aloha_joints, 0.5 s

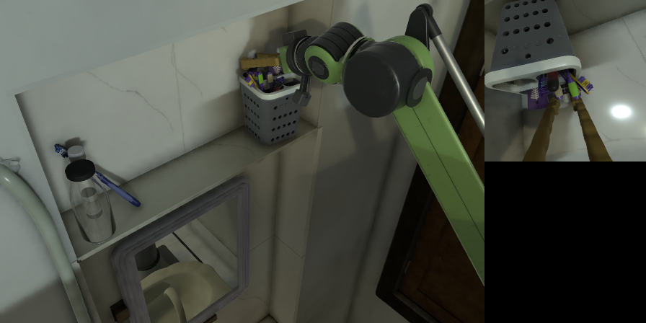R joints 0 8 46 -17 26 19, 791 -30 1905, 89 -12 -43, 14 99 1, 24. Torso joints 382. Camera 159 537 2328, 59 -50 -63, -64 -77 0
[-0.003, 0.141, 0.804, -0.291, 0.449, 0.337, 0.25, 0.382]

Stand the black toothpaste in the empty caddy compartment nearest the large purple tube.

[0.006, 0.146, 0.801, -0.237, 0.445, 0.278, 0.25, 0.382]
